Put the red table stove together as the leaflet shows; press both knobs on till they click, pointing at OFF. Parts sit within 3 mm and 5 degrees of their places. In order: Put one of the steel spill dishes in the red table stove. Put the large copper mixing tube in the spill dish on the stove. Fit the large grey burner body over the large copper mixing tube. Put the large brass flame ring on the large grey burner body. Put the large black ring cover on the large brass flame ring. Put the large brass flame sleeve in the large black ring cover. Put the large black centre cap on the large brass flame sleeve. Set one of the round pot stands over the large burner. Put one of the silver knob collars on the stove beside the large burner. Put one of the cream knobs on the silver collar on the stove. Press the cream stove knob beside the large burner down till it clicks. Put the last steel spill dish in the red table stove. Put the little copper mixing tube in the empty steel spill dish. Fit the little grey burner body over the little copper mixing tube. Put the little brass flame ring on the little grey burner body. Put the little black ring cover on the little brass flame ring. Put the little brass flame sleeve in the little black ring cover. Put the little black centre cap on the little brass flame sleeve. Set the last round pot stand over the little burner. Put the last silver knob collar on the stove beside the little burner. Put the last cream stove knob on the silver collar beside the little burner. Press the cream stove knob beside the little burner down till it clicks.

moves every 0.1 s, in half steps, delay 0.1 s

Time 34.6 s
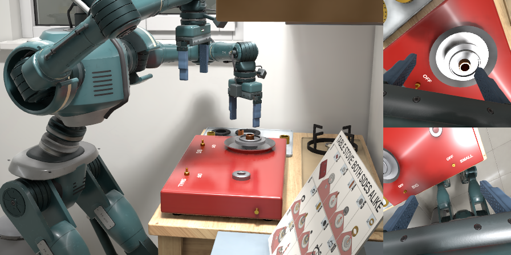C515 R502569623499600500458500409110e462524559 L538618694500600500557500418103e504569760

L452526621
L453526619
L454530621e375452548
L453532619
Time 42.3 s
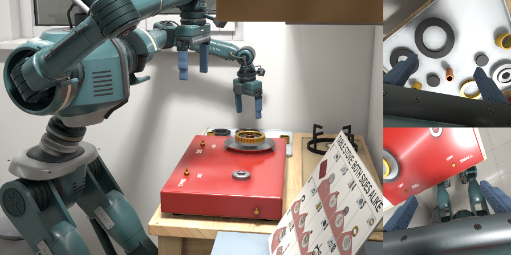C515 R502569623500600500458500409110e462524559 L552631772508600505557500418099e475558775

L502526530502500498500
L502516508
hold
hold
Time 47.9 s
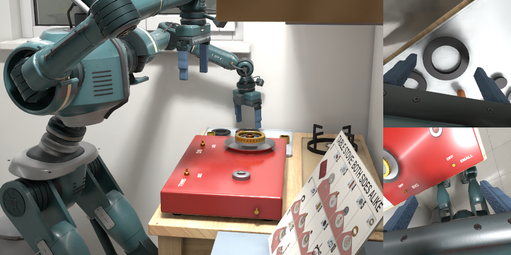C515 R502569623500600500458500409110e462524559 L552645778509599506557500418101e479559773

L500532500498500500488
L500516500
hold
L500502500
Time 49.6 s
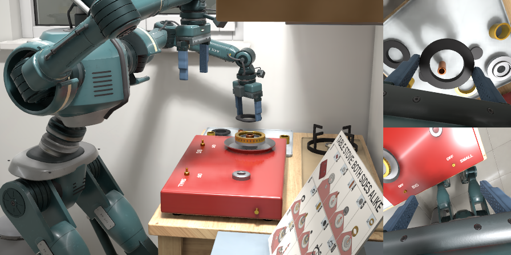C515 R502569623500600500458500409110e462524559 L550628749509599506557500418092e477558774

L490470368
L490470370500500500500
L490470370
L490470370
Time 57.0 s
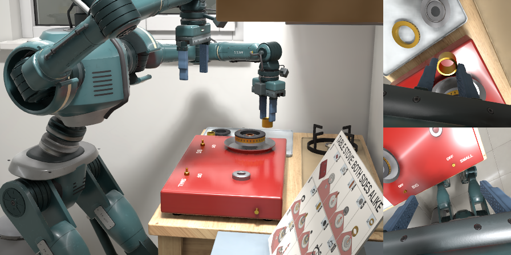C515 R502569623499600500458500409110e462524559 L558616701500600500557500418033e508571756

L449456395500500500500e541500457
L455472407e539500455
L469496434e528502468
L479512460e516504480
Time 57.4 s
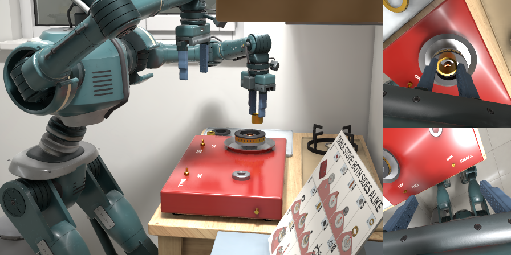C515 R502569622500600500458500409110e462524559 L549610682500600500557500418033e516571747

L492512484e504508494
Le500502500
hold
hold
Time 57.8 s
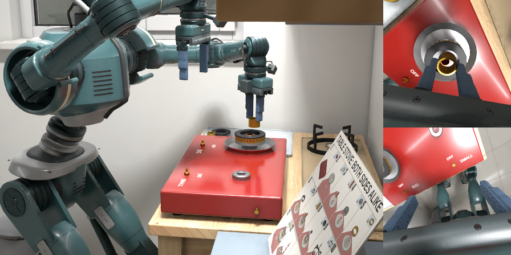C515 R502569623499600500458500409110e462524559 L548612680500600500557500418033e517572746

L492506494
L484512490
L484524490
L488532492
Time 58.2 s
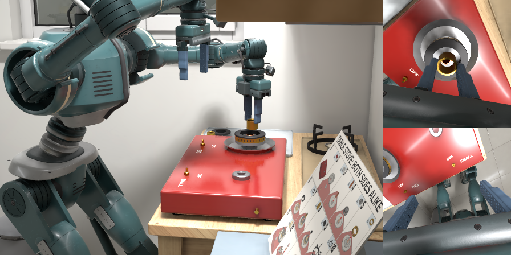C515 R502569623500600500458500409110e462524559 L545614678500600500557500418033e517573746

L492530496
L496524498
L500518500
L500516500
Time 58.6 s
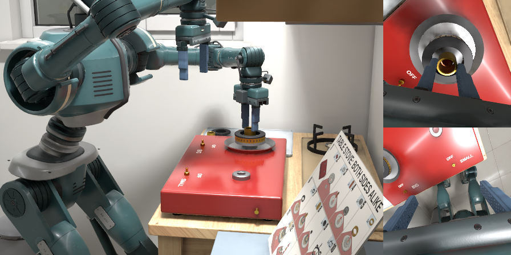C515 R502569623500600500458500409110e462524559 L544620678500600500557500418033e517574746

hold
L500502500
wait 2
R494504488 L500500500500500500510
R484508474 L500498500
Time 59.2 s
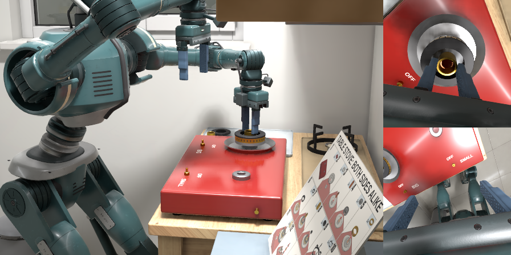C515 R502569622500600500458500409110e461524559 L544621678500600500557500418033e516575746

R471516448 L500486500
R461522424 L500472500
R451528403e435526413 L500464500
R443532393e419530411 L500466500
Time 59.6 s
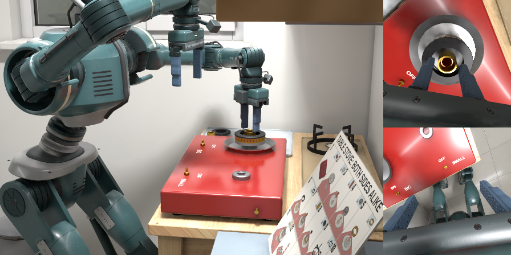C515 R495573610500600500458500409110e452528545 L544617678500600500557500418043e517573746

R439534387e409538413 L500478500
R441532389e403544421
R441532387e395546431
R441532389 L500500500
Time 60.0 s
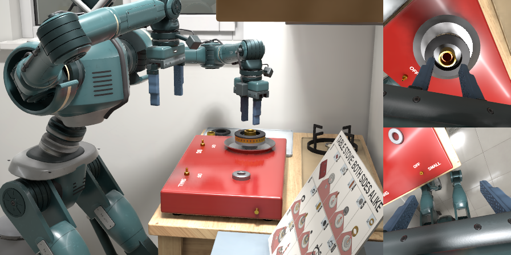C515 R483579587500600501458501409110e432537528 L544614678500600500557500418043e517573746

R441534387
R441534389
R441532389
R441532387
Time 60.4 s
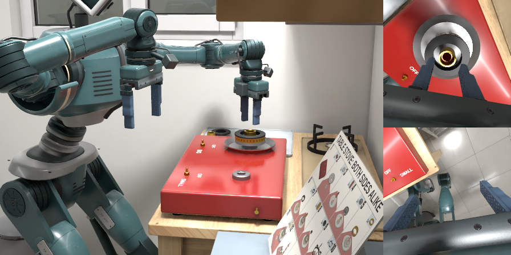C515 R470586563500600501458501409110e407550520 L544614678500600500557500418043e517573746

R441532387
R443532391
R447530397
R455524413
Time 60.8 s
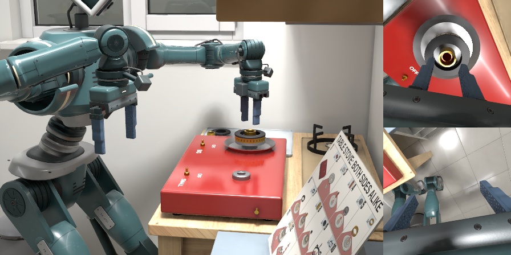C515 R458593540500600501459501409110e386560521 L544614678500600500557500418043e517573746

R467518436
R479510460
R492504480
hold
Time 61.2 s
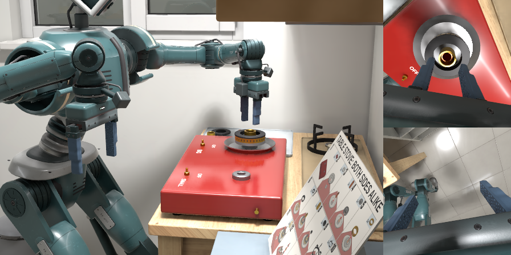C515 R452597528500600501459500409110e379563523 L544614678500600500557500418043e517573746

R500500500
hold
hold
B500500506
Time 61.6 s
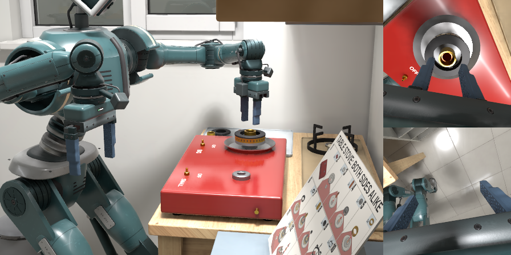C515 R452597528500600500459500409110e379563523 L544614678500600500557500418043e517573746

B500500518
B500500531
B500500543
B500500554
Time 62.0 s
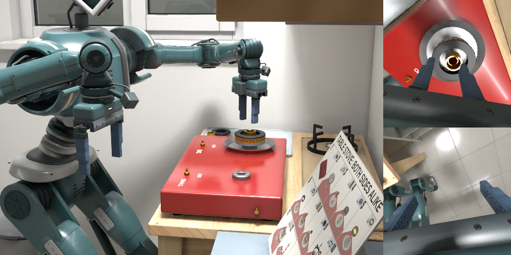C515 R459597530500600500464500407110e390563521 L543614685500600500562500421043e509573753

B500500563
B499500571
B499501576
R500500500 B500501579
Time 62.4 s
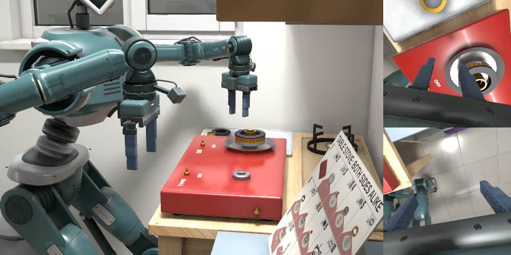C515 R482597540500600500482500402110e417563517 L534614708500600500575500434043e487573770

B500500579
B500500579
B499500575
B500500569
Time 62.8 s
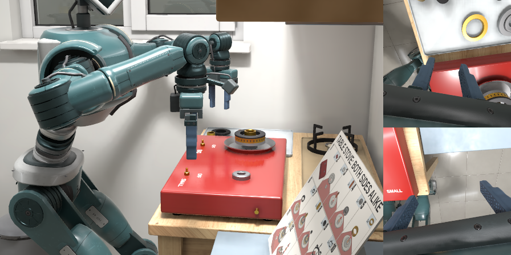C515 R506597557499600500506500400110e448563521 L519614733500600500588500453043e459573782

B500500561
B500500552
B499500541
B500500529
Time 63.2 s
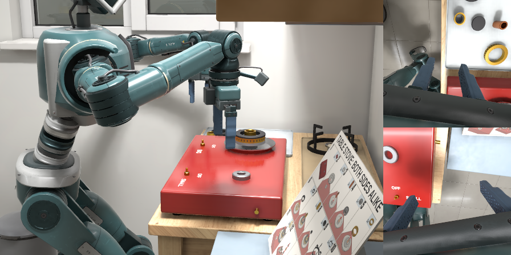C515 R521597574499600500523500403110e468563527 L503614749500600500595500469043e438573787

B500500517
hold
hold
hold
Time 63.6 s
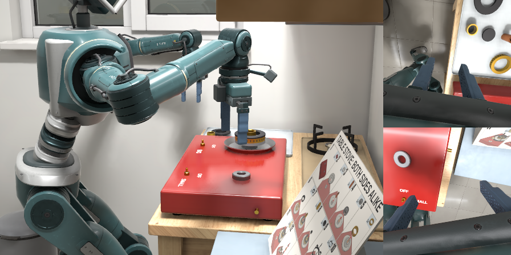C515 R525597578500600500527500404110e472563528 L499614753500600500596500473043e434573787

hold
hold
L509508502500506500500
L523516503500514500505
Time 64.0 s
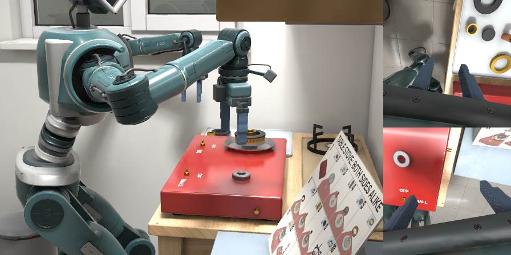C515 R525597578500600500527500404110e472563528 L499614752500600500596500473043e435573787

L545532508500528500500
L564546511500542500500
L582560513500554500500
L594566515500558500500
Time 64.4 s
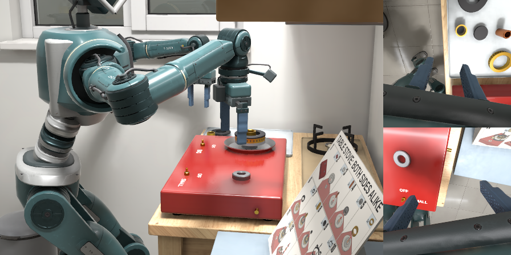C515 R525597578500600500527500404110e472563528 L510621754500600500587500451048e444577784

L590562514500556500500
L577554514500548500500
L555540509500536497500
L536524506500522497500
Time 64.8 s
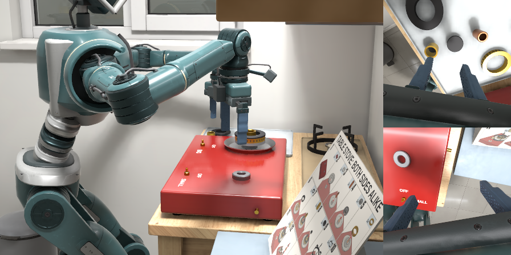C515 R525597578500600500527500404110e472563528 L528634757499600500561500421048e456581777

L516510503501512498500
hold
L500500500
hold
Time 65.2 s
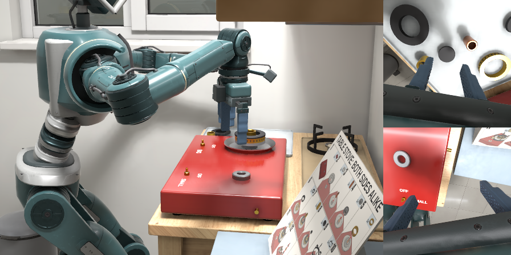C515 R525597578500600500527500404110e472563528 L530636758500600500557500418048e458581776

L499502502
L499514502
L500530500
L500550500
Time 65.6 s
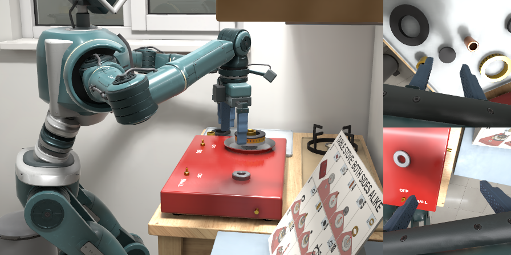C515 R525597578500600500527500404110e472563528 L530640758500600500557500418048e458582776

L500560500
L500550500
L500530500498500499481
L500516500
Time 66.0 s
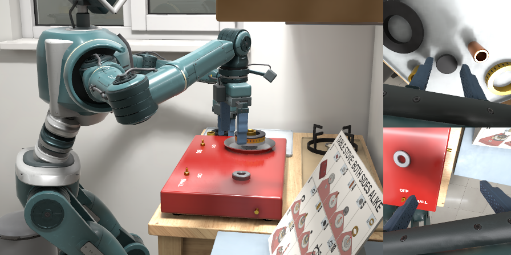C515 R525597578500600500527500404110e472563528 L530649758500600500557500418045e458586774

L500506500
hold
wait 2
L501492493500500500490
L503478484
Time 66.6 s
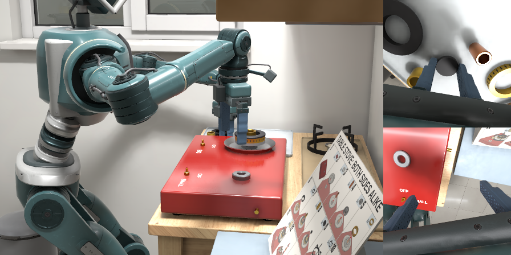C515 R525597578500600500527500404110e472563528 L530649758500600500557500418036e457586774

L508460462
L512450438
L515444412
L518440399
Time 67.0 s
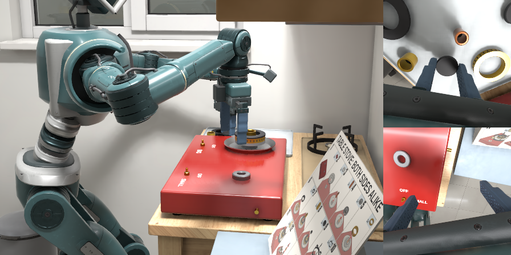C515 R525597578500600500527500404110e472563528 L532640745501600500557499418036e462584772

L519442391
L520446390
L520446387
L519448389
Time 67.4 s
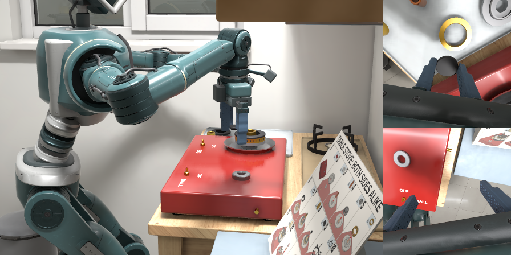C515 R525597578500600500527500404110e472563528 L537628722500600500557500418036e474580762

L520448390500500500500
L522448388
L520450387
L520456387
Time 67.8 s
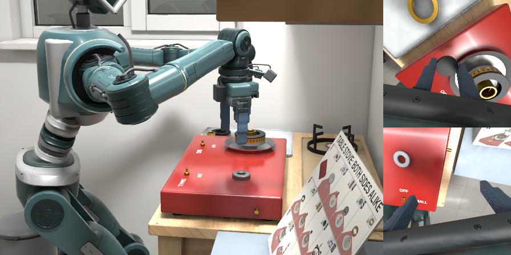C515 R525597578500600500527500404110e472563528 L541617699500600500557500418036e485575747

L518468396
L515480412
L511496436
L508506462
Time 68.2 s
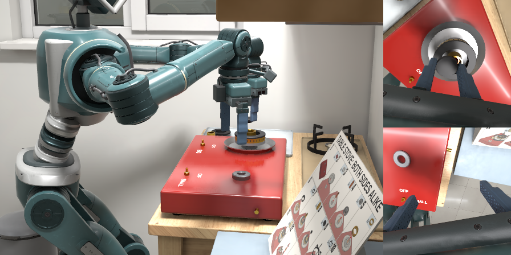C515 R525597578500600500527500404110e472563528 L544613679500600500557500418036e491571731

L503508484
hold
hold
hold
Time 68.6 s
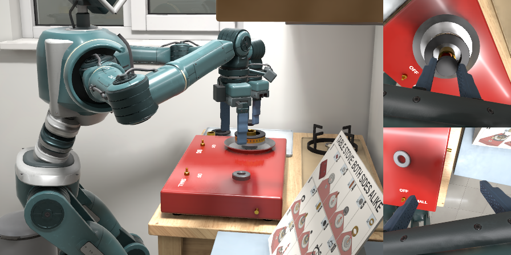C515 R525597578500600500527500404110e472563528 L544614678500600499557500418036e492572730

L500510500
L502522501
L502528501
L500526500
L500522500
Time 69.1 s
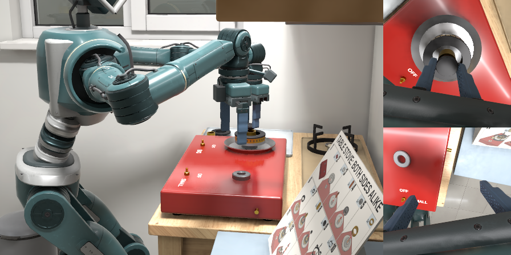C515 R525597578500600500527500404110e472563528 L545618678500600500557500418036e492574730

L500518500
L500522500
L500528500
hold
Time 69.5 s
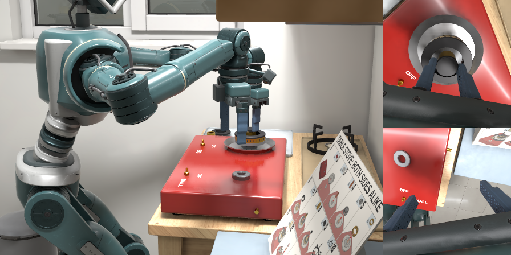C515 R524597578500600500527500404110e472563528 L545620678500600500557499418036e491575730

hold
hold
R512506505500506500500 L500512500
R525512513500512500460 L500502500
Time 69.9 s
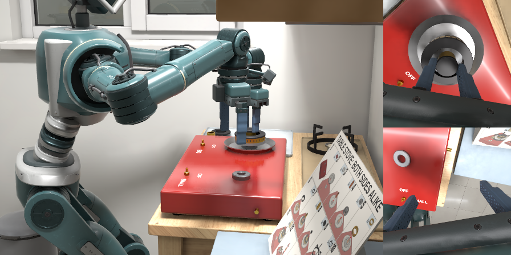C515 R526598579500600500524500403110e472563528 L545620678500600500557499418036e491575730

R544522525500524500460 L500500500
R562532535500536500460 L500500500502500501510
R581542546500546500460
R592548552500552500460 L500498500500500500500
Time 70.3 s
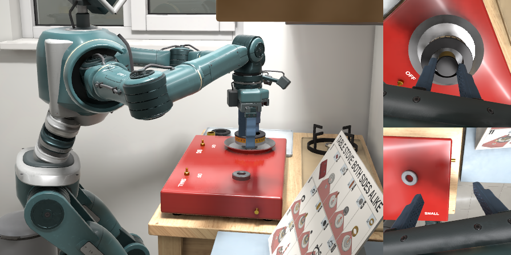C515 R537604585499600500501500400078e484561534 L545620678500600500557500418045e492575730

R597550556500556500460 L499486502
R597550556501558498460e580494563 L495472506
R597550556500558497461 L483454524
R599550555500558497500 L466442547e486466558
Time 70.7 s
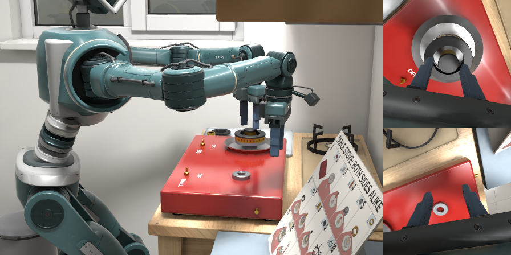C515 R560615598499600500456499410038e501560547 L542613681500600500557500418046e491572732

R598552557501556498500 L446452575e468454596
R597550556501556498500 L428472594e450466614
R588544551500550497500 L420486605
R574536542500542497500 L418486606
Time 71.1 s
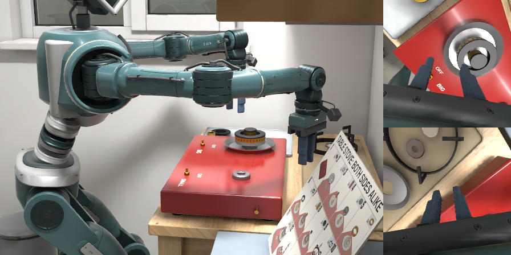C515 R577624608499600500429500430021e515563566 L530607698501600500557499418046e482566754

R551528529501530498500 L418488606e419486602
R534516518501520498500e510504526 L418486606e409476596
R516506508e508506522 L417486605e402482585
L418488603
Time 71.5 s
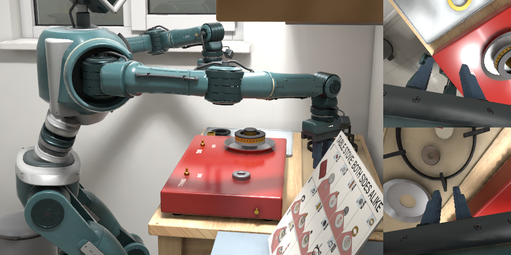C515 R585629613500600500418500442021e519565576 L513604720501600500557499418046e463563774

L420486605
R500500500 L418486606
L420486605
L420486605
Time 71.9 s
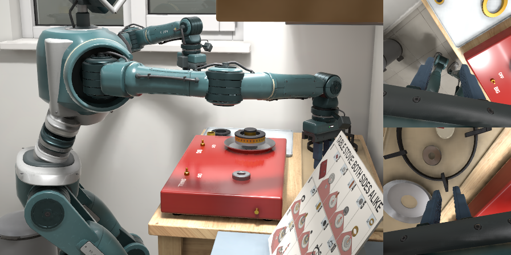C515 R585629613500600500419500442021e519566576 L496601741501600500557499418046e438563787

L420486605
L421486603
L428486594
L439488581
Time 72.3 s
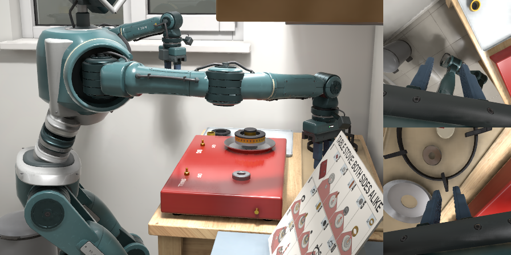C515 R585629613500600500419500442021e519566576 L479598763501600500557499418046e412563790

L458492558
L472496537
L487498515
L495500506
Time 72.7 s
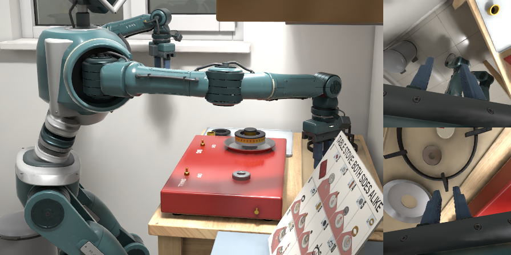C515 R585629613500600500419500442021e519566576 L473597771501600500557500418046e403563788

hold
hold
R502510501
R502520501
R502538501
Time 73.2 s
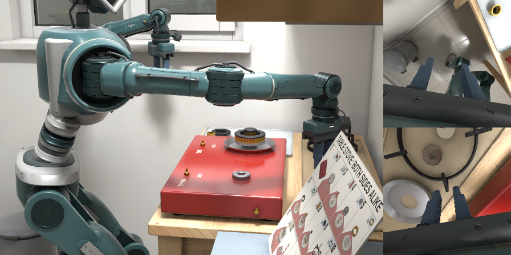C515 R585630613500600500419500442021e519567576 L472597771501600500557500418046e403563788

R502550501
R502552501
R502546501
R500532500
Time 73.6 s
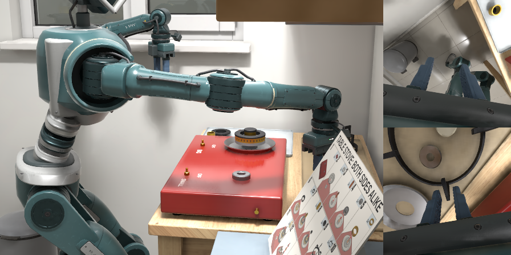C515 R585640613500600500419500442021e520571578 L473597771500600500557500418046e403563788

R500522500500498500478
R500510500
R500506500
hold
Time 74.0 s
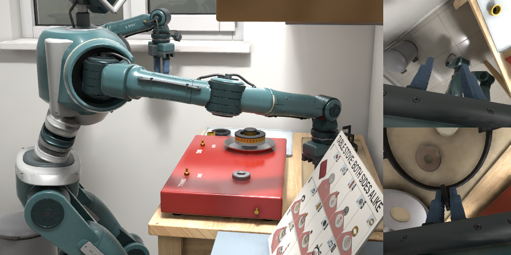C515 R585644613500600500419500441006e520573579 L473597771500600500557500418046e403563788

hold
hold
R500488500
R500470500
R496436507498502499500
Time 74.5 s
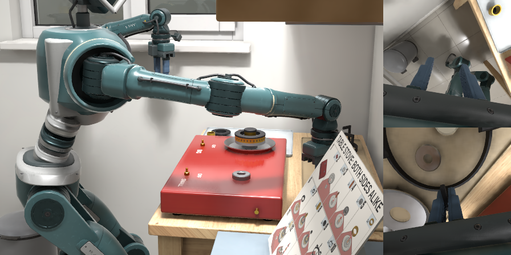C515 R585643613499600501419500441006e520572578 L473597771500600500557500418046e403563788

R487412523
R464414556
R446432585 L500500500
R434444603
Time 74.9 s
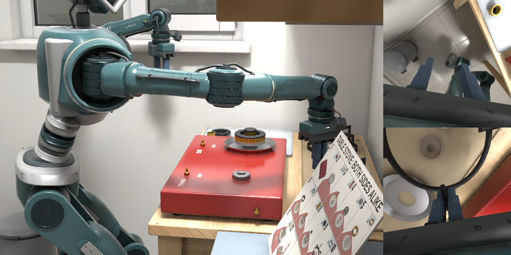C515 R580627621500600500418500442006e520564577 L473597771500600500557500418046e403563788

R433446608
R433448608e510468539
R431448609
R431448606
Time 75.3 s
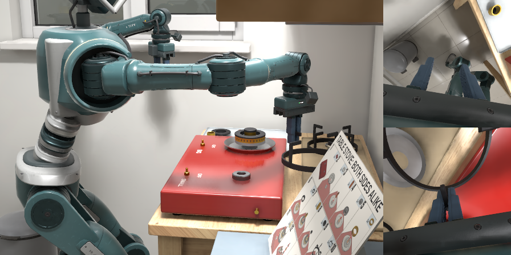C515 R566616643500600500418500442006e521558584 L473597771500600500557500418046e403563788

R431448606
R434450603
R433452608
R433458608498502499500
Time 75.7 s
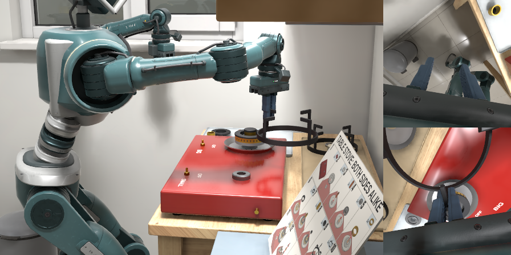C515 R551606666499600500418500442006e523553598 L473597771500600500557500418046e403563788

R431468609
R436488600
R445506587
R463520558
